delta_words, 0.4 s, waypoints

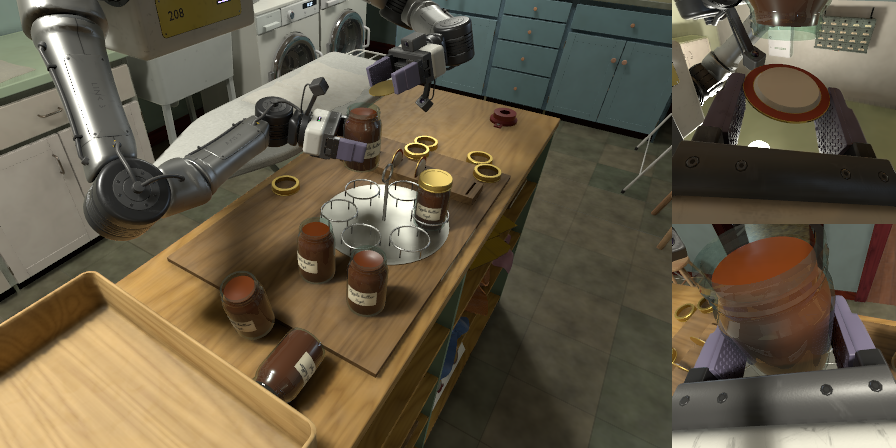R 49 427 789, 97 16 -16, -16 0 -99, 71. L 92 316 821, -79 20 -58, 55 -15 -82, 62. Base. Camera 658, 0 62 78, 100 0 0

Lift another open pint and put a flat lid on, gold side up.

R up 1 tipaway 0 close 12 L left 35 down 12 near 25 ccw 1 tipleft 14 close 12 B500500500
